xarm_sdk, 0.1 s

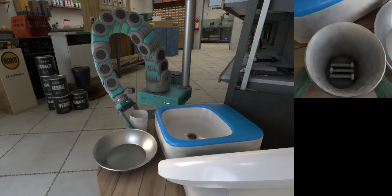R 431 101 367, 4 67 -75, 100 -5 0, 80. Camera 983 490 775, -79 -49 -37, -52 86 -3
arm.set_servo_cartesian([430.7, 101.5, 366.5, 179.9, -41.8, 87.0])
arm.set_gripper_position(850)

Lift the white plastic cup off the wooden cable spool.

arm.set_servo_cartesian([431.1, 101.6, 366.7, 179.9, -41.8, 87.0])
arm.set_gripper_position(807)
